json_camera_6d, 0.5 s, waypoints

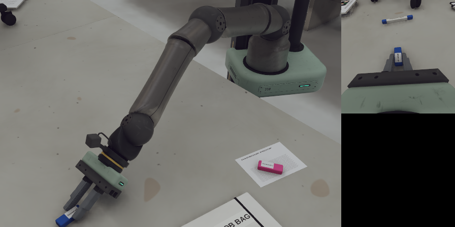R -210 210 829, -60 79 -17, -72 -43 54, 22. Base. Camera 693, 1 -79 -61
{"arm": {"position": [-0.210, 0.210, 0.829], "rotation": [-0.353, -0.445, -0.823, -0.721, -0.431, 0.542], "gripper": 0.022}, "base": [0.000, 0.000, 0.000]}

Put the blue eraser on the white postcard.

{"arm": {"position": [-0.197, 0.186, 0.819], "rotation": [-0.358, -0.445, -0.821, -0.722, -0.425, 0.546], "gripper": 0.013}, "base": [-0.001, 0.000, 0.000]}
